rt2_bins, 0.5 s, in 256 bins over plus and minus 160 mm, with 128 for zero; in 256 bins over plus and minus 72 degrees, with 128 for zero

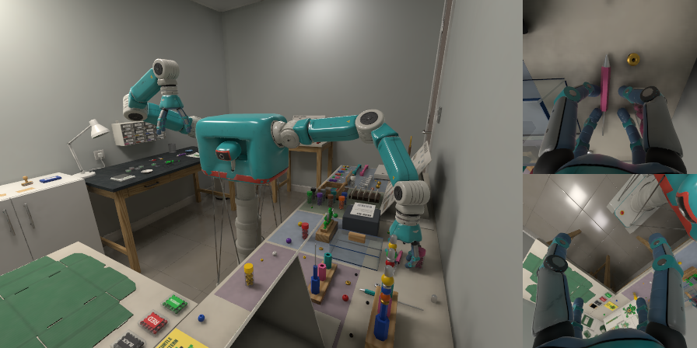R 349 -60 398, 0 0 -100, 0 100 0, 126, tips 0 -73 123, 72 0 123, 0 72 123, -72 0 123. L 231 739 13, 1 0 -100, -69 72 -1, 37, tips 0 25 123, 26 0 123, 0 -26 123, -25 0 123. Base. Camera 983 733 496, -80 -52 -29, -53 85 -5

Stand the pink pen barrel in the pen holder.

0 128 128 128 128 128 128 0 128 128 128 128 128 128 128 128 128 128 128 128 128 128 128 128 128 128 188 128 127 128 128 128 129 128 128 129 127 128 129 128 128 128
